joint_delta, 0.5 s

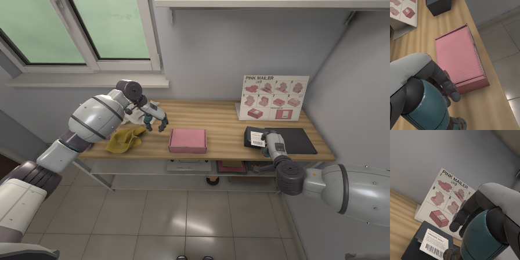R joints 59 74 -91 130 -27 -71 109, 557 -335 920, 55 -11 -83, 81 -17 56, 32, tips 22 32 153, 30 84 155, 6 85 155. L joints 52 40 -38 95 69 -86 -43, 659 230 907, -6 23 -97, -22 95 24, 31, tips 22 -33 154, 30 -84 155, 6 -85 154. Torso joints 540. Base. Head 1 50. Camera 142 2 1514, 64 1 -77, 2 -100 0

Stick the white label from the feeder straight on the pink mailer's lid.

R445446460423293424600501t500500500i500500500m500500500 L500500500501500500500501t500501500i500500500m500500500 B500500500
